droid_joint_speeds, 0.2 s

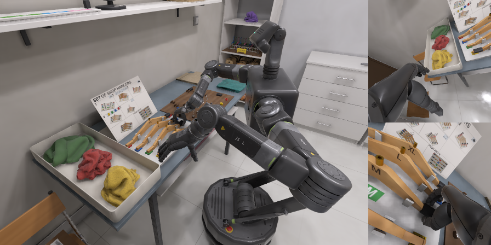R joints 84 43 -107 116 34 -83 111, 465 -186 45, 2 0 -100, 91 -41 1, 36, tips 15 20 124, 24 71 125, 7 71 125, -10 41 60, -22 40 54. L joints 65 101 -41 131 87 -70 36, 355 382 294, 0 0 -100, -100 0 0, 96, tips 15 12 123, 21 -106 124, 4 -106 125, -13 -107 122, -28 -104 102. Torso joints 251. Base. Camera 250 896 806, 14 -81 -57, -99 -17 0

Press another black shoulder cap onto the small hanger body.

[0.12, 0.06, 0.10, 0.12, 0.16, -0.11, -0.09, 0.62, -0.001, 0.007, -0.001, 0.001, 0.005, 0.000, 0.000, 0.000, 0.000, 0.000, 0.005, 0.016, 0.000, 0.000, 0.013, 0.00, 0.00, 0.00, 0.00, 0.00, 0.00, 0.00, 0.00, 0.000, 0.000, 0.000, 0.000, 0.000, 0.000, 0.000, 0.000, 0.000, 0.000, 0.000, 0.000, 0.000, 0.000, 0.000, 0.001, 0.000, 0.000, 0.00]
